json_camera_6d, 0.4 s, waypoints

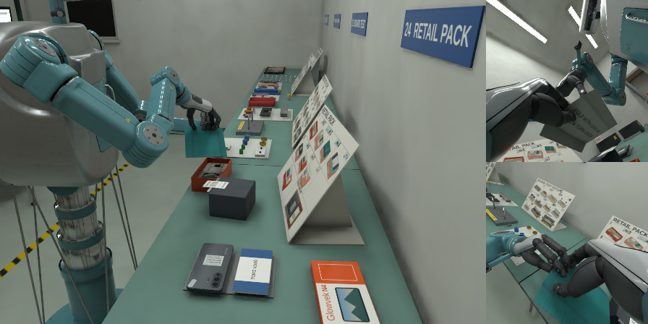R -144 -123 1279, -5 73 68, 98 -10 17, 49, tips 16 23 125, 21 88 129, 4 87 125. L -133 -115 1295, 3 55 -83, -7 83 55, 0, tips 15 -41 124, 19 -52 125, 4 -53 125. Base. Camera 537, -1 -93 -37
{"right": {"position": [-0.144, -0.123, 1.279], "rotation": [-0.190, -0.673, 0.715, 0.981, -0.097, 0.170], "gripper": 0.049, "thumb": [0.016, 0.023, 0.125], "index": [0.021, 0.088, 0.129], "middle": [0.004, 0.087, 0.125]}, "left": {"position": [-0.133, -0.115, 1.295], "rotation": [-0.998, -0.040, -0.058, -0.065, 0.832, 0.550], "gripper": 0.000, "thumb": [0.015, -0.041, 0.124], "index": [0.019, -0.052, 0.125], "middle": [0.004, -0.053, 0.125]}, "base": [0.000, 0.000, 0.000]}

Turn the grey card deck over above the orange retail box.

{"right": {"position": [-0.140, -0.112, 1.292], "rotation": [-0.194, -0.676, 0.711, 0.974, -0.220, 0.057], "gripper": 0.070, "thumb": [0.015, 0.005, 0.125], "index": [0.021, 0.091, 0.126], "middle": [0.004, 0.093, 0.125]}, "left": {"position": [-0.132, -0.118, 1.294], "rotation": [-0.998, -0.038, -0.058, -0.063, 0.835, 0.547], "gripper": 0.000, "thumb": [0.016, -0.067, 0.113], "index": [0.019, -0.035, 0.116], "middle": [0.004, -0.047, 0.122]}, "base": [0.000, 0.000, 0.000]}
